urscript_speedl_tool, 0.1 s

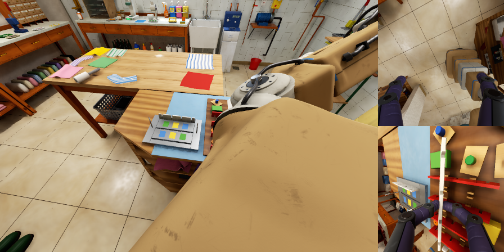R 242 447 489, -61 79 9, 78 62 -11, 0, tips 0 -9 146, 0 8 144. L -443 226 -210, 0 100 0, 50 0 87, 126, tips 0 75 146, 0 -74 147. Base. Head -60 50. Camera 565, 0 77 64, 100 0 0

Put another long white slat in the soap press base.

speedl(in_tool([0.001, -0.016, -0.021, -0.62, 0.02, -0.01]), a=5) # right
rq_move(255) # right
set_thumb([0.000, 0.000, 0.000]) # right
set_index([0.000, 0.000, 0.000]) # right
speedl(in_tool([0.005, 0.001, 0.001, 0.00, 0.00, 0.00]), a=5) # left
rq_move(0) # left
set_thumb([0.000, 0.000, 0.000]) # left
set_index([0.000, 0.000, 0.000]) # left
set_base([0.000, 0.000, 0.00])
set_head([0.00, 0.00])
